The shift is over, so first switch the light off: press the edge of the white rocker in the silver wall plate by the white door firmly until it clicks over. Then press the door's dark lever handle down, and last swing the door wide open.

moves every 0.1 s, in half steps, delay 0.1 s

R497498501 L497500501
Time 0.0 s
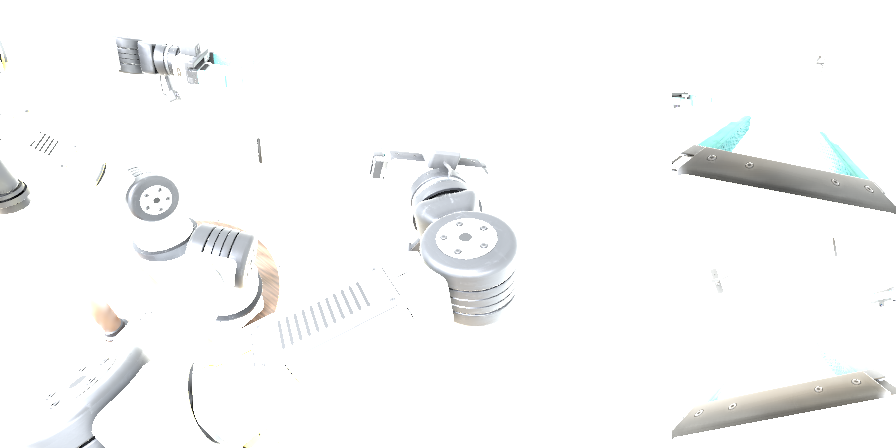C544 R531561358502507600400497502110e452591270 L451573446600507499501498600110e339557372

R501504509497502497500 L492500499503502503500
R505510521491504490496 L482502497508504507493
R508516535482504485500 L472506496512504513500
R512524546476506480496 L464508493516506519485
R518528552473508477500 L458508492520508521500
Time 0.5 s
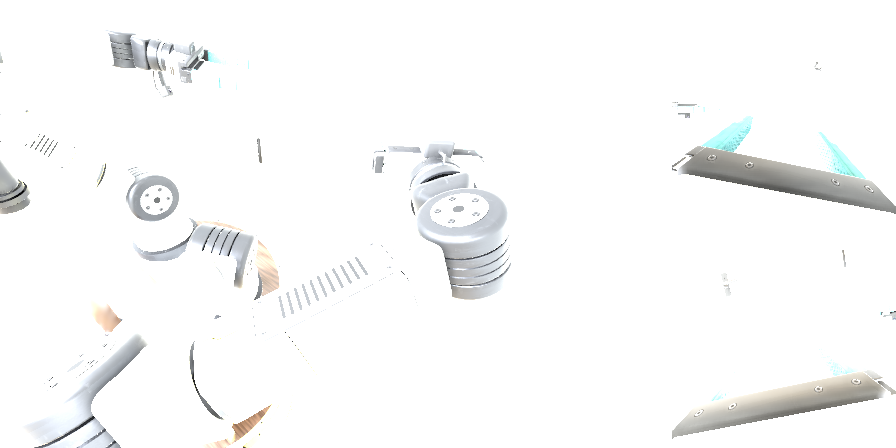C544 R533564364506516598400506505102e452588272 L447574445599515497504491600095e339558370

R520528555473506477496e504458527 L457508494520508521493
R520528555472506478500e507456531 L457508494519508522500
R522530554470506478496 L457508494521508523493
R523532556470504478500 L455508495522506521500
R525532557469502480496 L454508497520506521492
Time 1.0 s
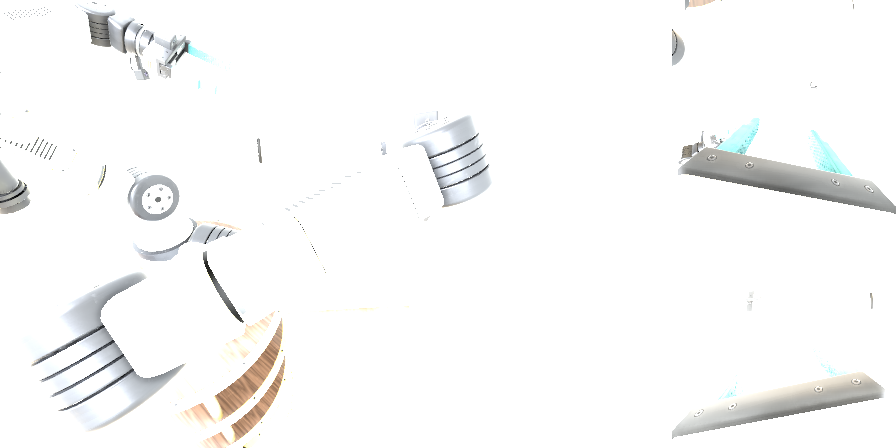C544 R540573379517540590405529505094e453575280 L435576443593536495515473595081e339560366

R525532557469502480500 L456508498520506521500
R526532559469502480496e515448555 L455508500522506521493
R528534560469500481500 L453506499522506521500
R530536561468498483496 L454506497520506521493
R532536562468498483500 L455508500522506521500
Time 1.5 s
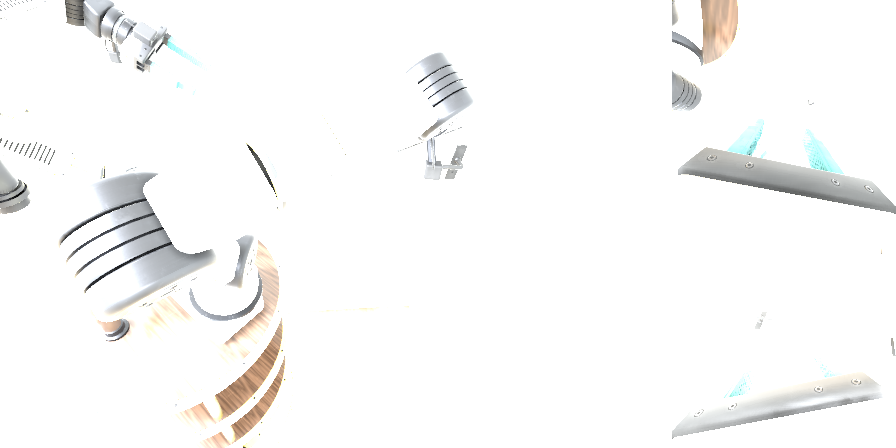C544 R548582396526562574412546493082e458560296 L422578443584554500527458587059e339562362

R533536564468496483496 L454506502522504521492
R534538567468494483500e530454593 L452506501522504521500
R536540568469492486496 L452506503522504521493
R537540570469490486500 L454506504522504521500
R541542572468488488496 L452506503522504521493
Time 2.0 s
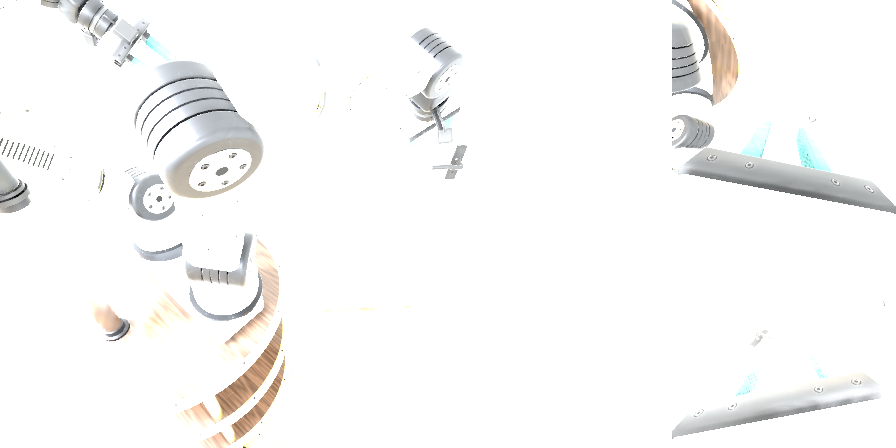C544 R558593415532578554420553472074e466546322 L410580444572569510540447575044e339564358

R541544572470486488500 L451506505520504521500
R541542572470484488500 L452506507520502521500
R543542572472482489496 L453506505522502521492
R544546575474480490500 L453506505522502521500e491518486
R547548574476476491496 L452506507522502521493
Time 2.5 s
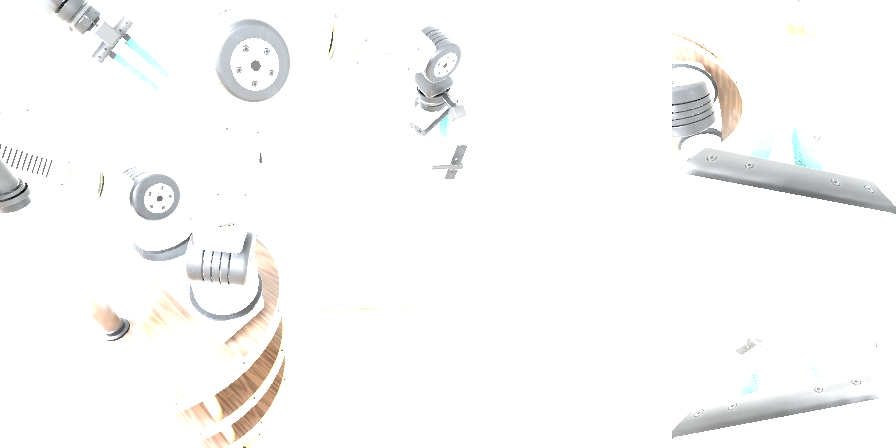C544 R571606435533588535432548445066e468540369 L397582446557578524553442562029e338568354

R546548576478474491500 L451506509522500521500
R547550574482472491496 L451506509522500521493
R547552574484468492500 L451508509522500521500
R545550571486468492496 L453508512522500521494
R544548569488468491500 L452508514521500523500
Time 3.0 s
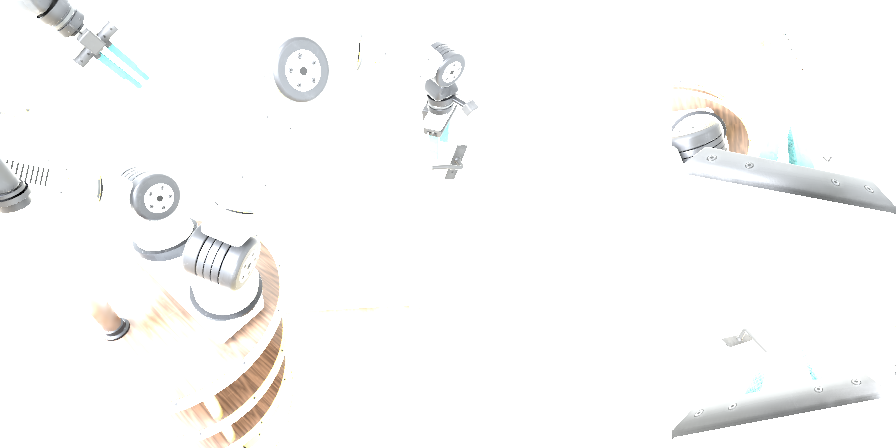C544 R585620457532591526454538420054e482554399 L383584449542581541565442549008e337573349

R541546565493466491496 L453510516521498523492
R540546563495464492500 L455512517522498521500
R539548560499464491500 L458516520521498523500e496522483
R535550559502464490500 L462518526521498523500
R532546551502468490500 L468518526520498521500
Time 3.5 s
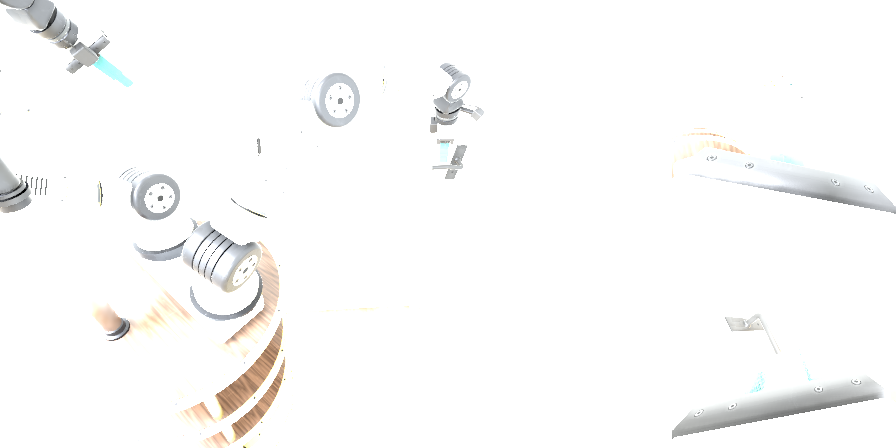C544 R597635475529591530487535407050e498571411 L371588455524578558576448538000e336580343

R525540540503472493500 L478520524517496517500
R517532528505478493500 L488518519512496513500
R510524519504484495500 L495512513508498512500
R505514510503490497500 L497506507506500507500
L497502501503500503500
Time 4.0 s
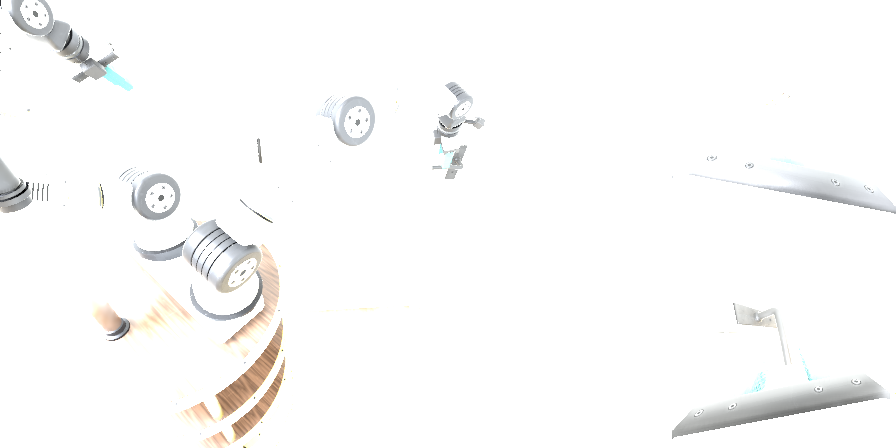C544 R602645484527589538509537408050e508582413 L368592461512572568583455534000e337583340

L496500499
R498498499
R498500499
hold
hold
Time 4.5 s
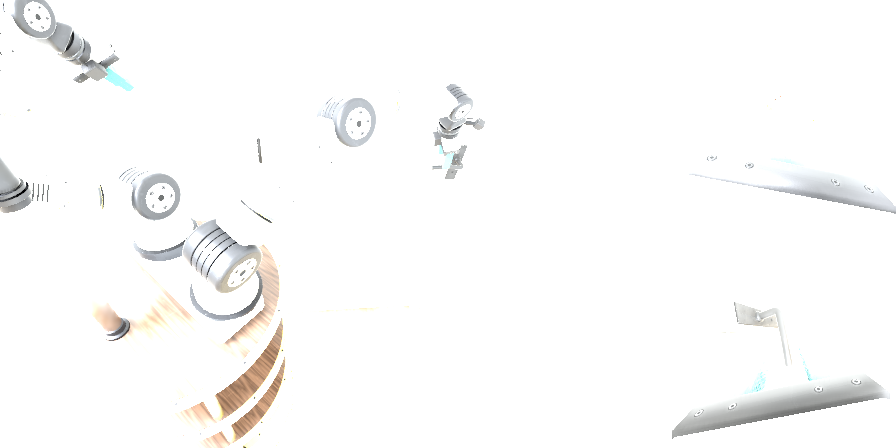C544 R603645484527588539510538408050e509582413 L368593461511572568583455533000e337583339

R495496496 L497500497
hold
hold
hold
L496506511
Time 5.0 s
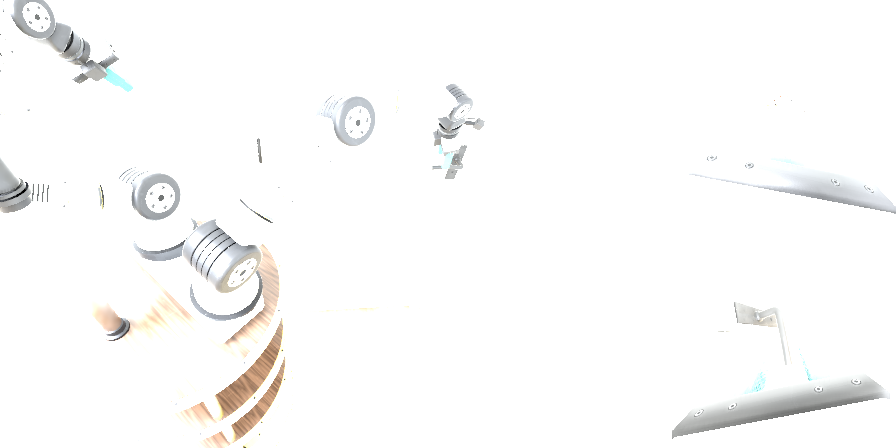C544 R602645484527588539510538408050e508581413 L367593461511572568583455533000e337583339

L496512522
L496514526
L495512524
L495508518500502500500
L498502510
